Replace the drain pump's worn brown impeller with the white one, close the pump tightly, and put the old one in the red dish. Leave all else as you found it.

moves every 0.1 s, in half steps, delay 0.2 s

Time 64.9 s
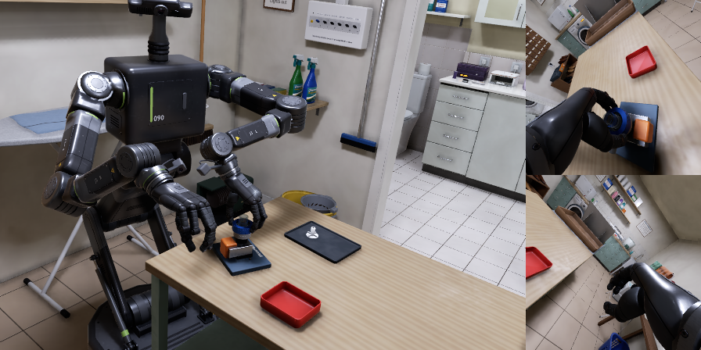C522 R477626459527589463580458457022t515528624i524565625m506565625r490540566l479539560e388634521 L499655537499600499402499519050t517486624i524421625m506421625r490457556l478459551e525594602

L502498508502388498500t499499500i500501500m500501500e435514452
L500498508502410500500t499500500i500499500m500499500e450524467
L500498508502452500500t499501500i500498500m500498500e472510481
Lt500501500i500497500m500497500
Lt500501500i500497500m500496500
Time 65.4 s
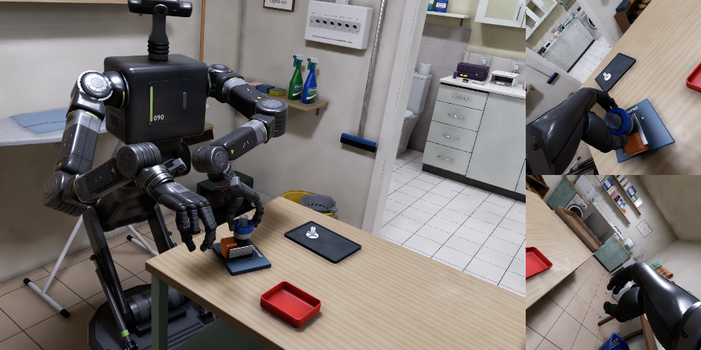C522 R477626460527589463580458457022t515528624i524565625m506565625r490540566l479539560e388634521 L499655538500600499418499442054t517489625i524420625m507420625r490457556l478459551e512594592

L502496502500518500500t499504500i500494500m500495500r500502502l501501502
L502498500500554500500t498504500r500501504l501502505
L502498502500588500500t498503500i499497500r500501503l500501504e540460525
L501498504500610500500t499500500r500501506l500501503
L501496504500618500500
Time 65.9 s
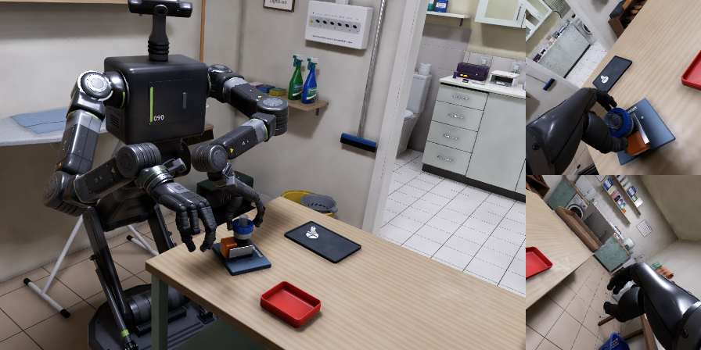C522 R477626460527589463580458457022t515528624i524565625m506565625r490540566l479539560e388634521 L499655538500600500405500470065t516494625i524414625m507414625r490459560l478460555e516591595

L499498504500622500500r500501505l501500502
L498498502500620500500r500500502
L498498502500620500500r500500502l500500502e565476577
L500496502498620500500l500500502
L501496504498620500500e550478578
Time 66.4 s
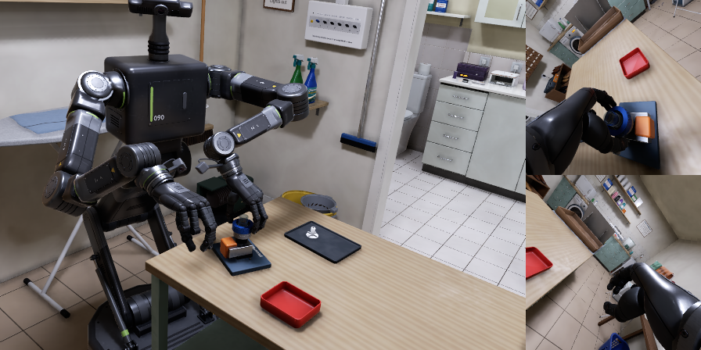C522 R477626460527589463580458457022t515528624i524565625m506565625r490540566l479539560e388634521 L499655538500600501425500567065t515493625i523413625m507414625r490460565l479461557e532583610

L501496504498612500500l500500501
L500498502500594502500
L502498500500580502500e509472523
L502498500498570502500
L502496500498564500500
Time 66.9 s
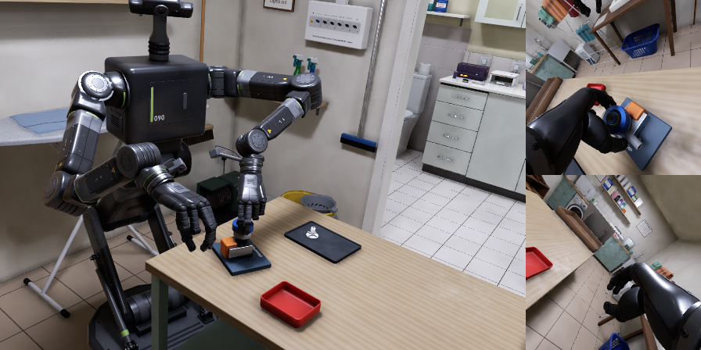C522 R477626460527589463580458457022t515528624i524565625m506565625r490540566l479539560e388634521 L499656538500600501505499600065t515493625i523413625m507414625r490460566l478461559e540577624

L502498500498560500500
L500496500498558500500e507544505
L500498502498560500500e513580514
L501498504500568500500e505604505
L501498504500580500500e489610488
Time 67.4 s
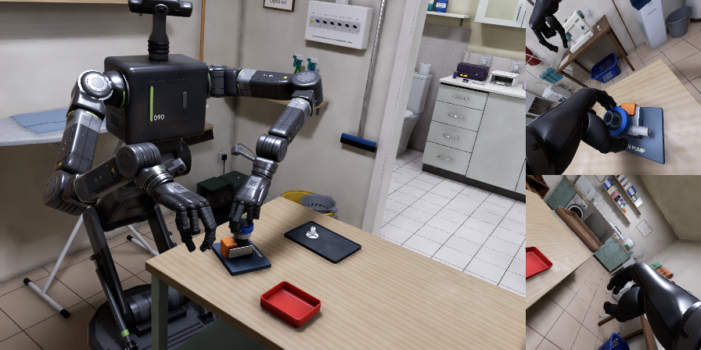C522 R477626460527589463580458457022t515528624i524565625m506565625r490540566l479539560e388634521 L499655538500600500554500584065t515493625i523413625m507414625r490460566l478461559e541582625

L498498502500592500500e470592463
L498500502500604500500
L498498502500616500500
L498498502498620500500e426498399
L498498502498620498500t500497500i500503500m500503500
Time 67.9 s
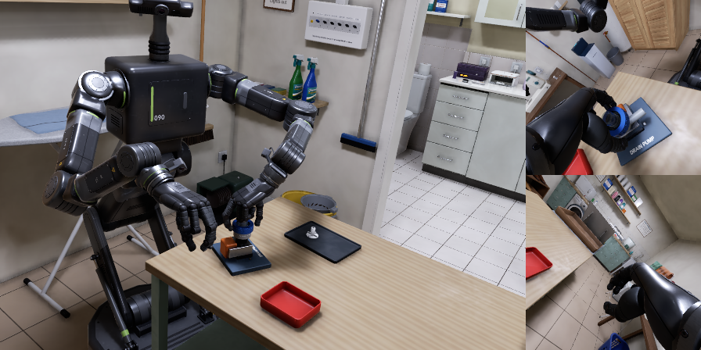C522 R477626460527589463580458457022t515528624i524565625m506565625r490540566l479539560e388634521 L499655538500600500598500519065t515493625i523413625m507414625r490460566l478461559e534601615

L500496502500614498500t500496500i500505500m500505500e406474401
L500496502502600498500i500505500
L500494502499560496500t499496500i500505500m500505500
L503496504499524496500t499500500i500501500m499500500
Lt500486499i500506500m499506499r500500498l501500499
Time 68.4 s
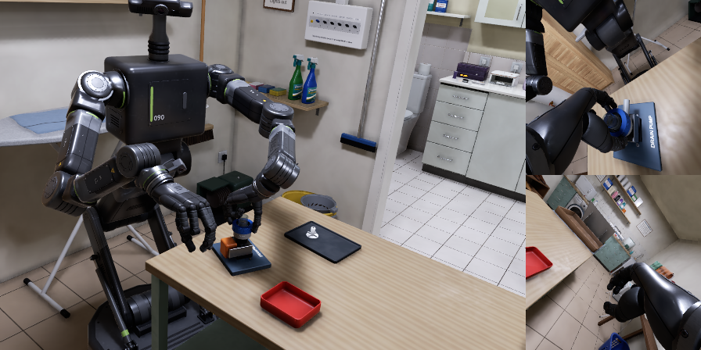C522 R477626459527589463580458457022t515528624i524565625m506565625r490540566l479539560e388634521 L498655538498600500579501439056t516490625i523419625m507419625r490460566l478461559e515597595

Lt502467493i499515498m499514497r500500497l501500498
Lt505450483i498524495m500523493l501500497
L498498502500476498500m500523492r500500497
L498498502500438498500t504456485i498523494m500524493r500500497l500500498e551504543
L499498504500406500500t502464490i498519496m499519495r500500497l500500498
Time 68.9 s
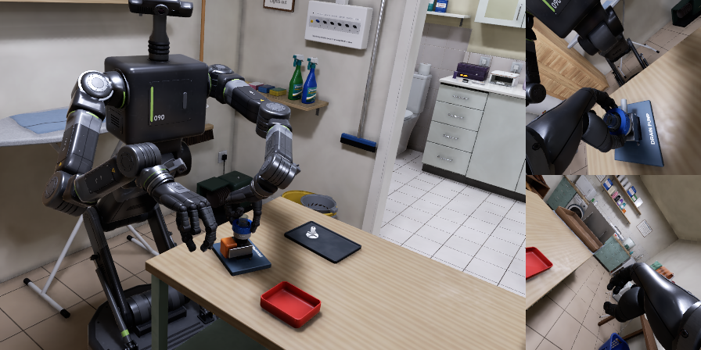C522 R477626460527589463580458457022t515528624i524565625m506565625r490540566l479539560e388634521 L499655538500600500581500441049t516485624i524422625m506421625r490460563l479461556e516597595

L501498504498388500500t501472494i498515498m499515497r500500497l500499498
L501498504498380500500t501481497i499510499m500511499r500500497l500499498e588502601
L502496502498376500500t501486498i499507499m500509499l500499498
L502496502500384502500t501490499i499506499m500507499r499499497l500499498
L502498502498398500500t501492499i499505499m500506499l500499498e542462567
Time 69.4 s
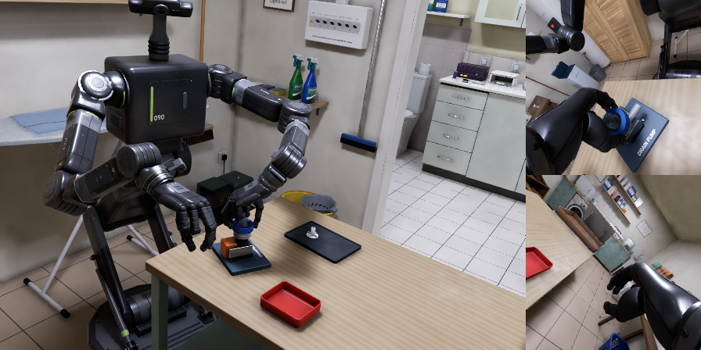C522 R477626460527589463580458457022t515528624i524565625m506565625r490540566l479539560e388635521 L499655538501600500596499528050t515486625i524422626m506420625r491460559l479460553e535598616

L505498503498410498500t501493499r500498499l500499499
L505496503500418498500t501490499i499506500m500508499r500498500
L505498503500424500500t501484498i499510499m500511498l500500501
L505498505500430500500t502476496i498515498m500516497e503470505
L505498505500430498500t502475495m499516496l501500500
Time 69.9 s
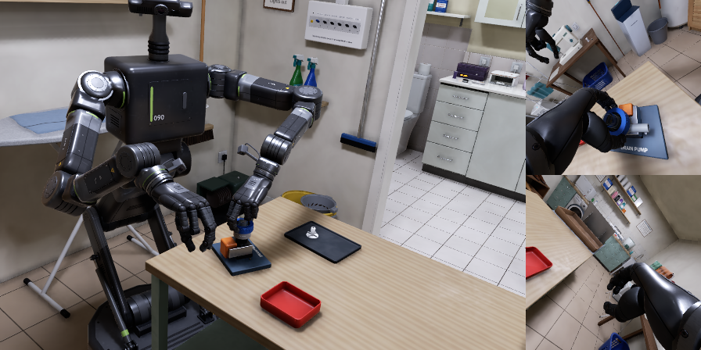C522 R477626459527589463580458457022t515528624i524565625m506565625r490540566l479539560e388634521 L498655538499600500549500587051t515486624i524421626m506420625r490458557l478458552e542587627

L505498505502426498500t502478496i498514498m499515497r500499499l500500499
L505498505502422498500t502481497i499513498m500513497
L505498505500414498500t501483497i499511498m500512497
L505498505500400498500t501485498
L505496505502386498500t500486498
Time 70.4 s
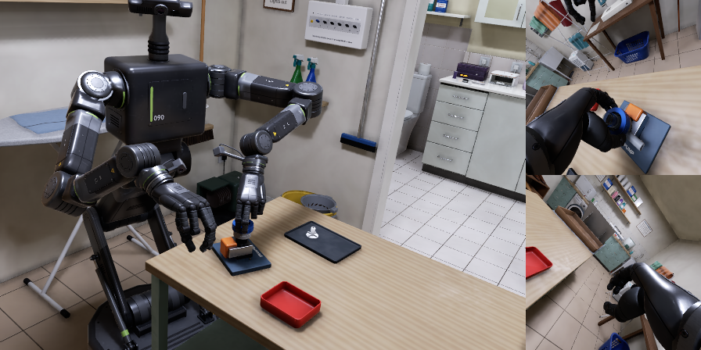C522 R477626459527589463580458457022t515528624i524565625m506565625r490540566l479539560e388634521 L498655537499600500488500599050t516485624i524421626m507419625r490457556l478459551e541588625

L505496505502378498500t500485498e446522415
L503496505504378497500t499484497i498512498m500513497
L504496507504376497500t498482497i498512498e430524414
L504496507504376497500t498481497i498513499e424518417
L502496508504376497500m499513498e423486422
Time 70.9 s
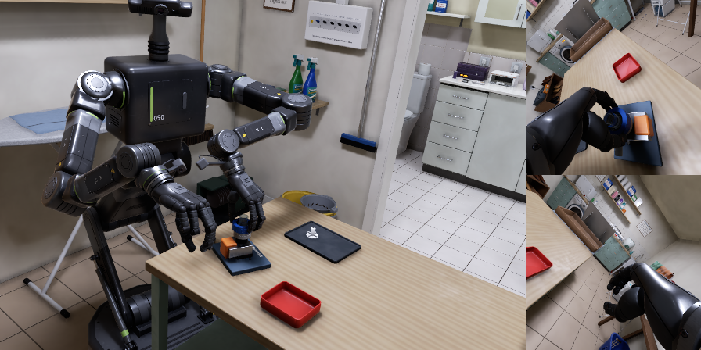C522 R477626459527589463580458457022t515528624i524565625m506565625r490540566l479539560e388634521 L499655537498600499410499543050t518486625i524421625m507420625r490457556l478459551e529594607

L502496508504378497500i498512499m499512498e425470430
L502494508502386498500t497481497i498511498e434486446
L500494508502406500500t497482497i499509498m500510498e448508464
L500496508502444500500t497483497m500509498
L499496506502478500500t496483498i499508499m500508498
